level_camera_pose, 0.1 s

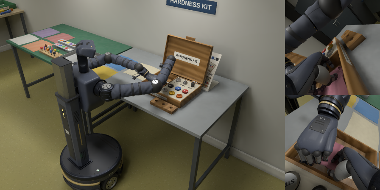R 152 1093 1808, 15 91 -39, -71 37 60, 12, tips 15 28 124, 15 67 124, 6 44 74, -10 41 65, -21 39 59. L 106 1093 1753, 41 91 -8, -71 37 60, 10, tips 15 -30 124, 15 -66 125, 6 -44 74, -10 -41 63, -22 -40 57. Base. Camera 1123, -1 55 84, 100 1 0
R538773702515591461429537560012t500500500i500500500m500500500r500500500l500500500 L527773688541591492429537560010t500500500i500500500m500500500r500500500l500500500 B500500500

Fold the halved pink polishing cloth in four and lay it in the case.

R538773702515591461429537560009t500505499i500499500r500500501l500500499 L526773688541591492429537560013t500504501i500501500m500500501r500500501l501500501
